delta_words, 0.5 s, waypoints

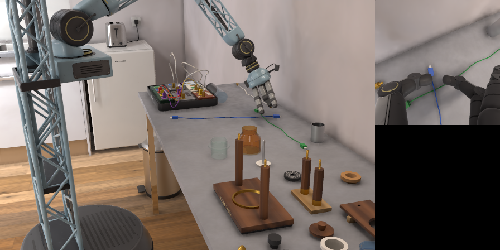R 358 538 1739, 46 86 -24, -31 -10 -95, 20, tips 0 -23 158, 30 125 157, 0 21 160, -30 125 157. Base. Camera 599, -1 33 94, 100 3 0

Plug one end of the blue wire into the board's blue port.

R left 5 down 55 away 11 ccw 8 open 1t500500500i500500500m500501500r500500500 B500500500
